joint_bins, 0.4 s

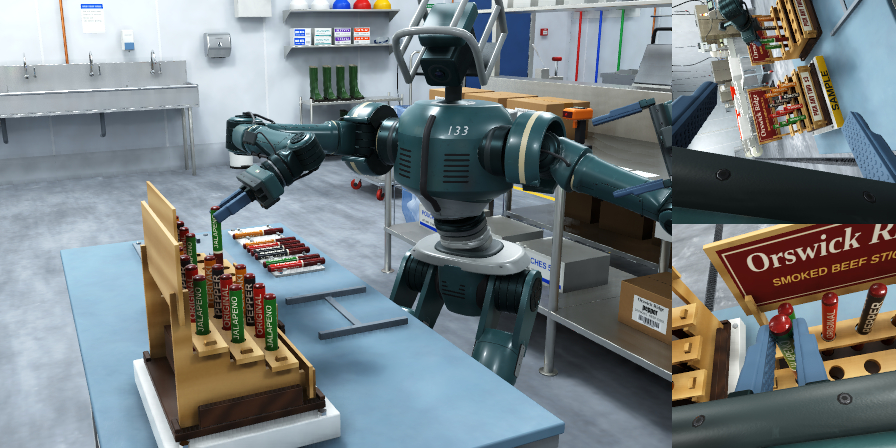R joints 97 33 -92 104 -144 99 95, 594 -195 236, 75 -43 -50, -49 -87 0, 17. L joints 21 72 31 82 -44 109 -152, 345 445 366, 28 -90 -34, 14 39 -91, 110. Torso joints 360. Base. Camera 1508 763 567, -77 -58 -26, -59 80 -2

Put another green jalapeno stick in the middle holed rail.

113 128 120 128 115 122 139 30 128 128 128 128 128 128 128 255 128 128 128 128
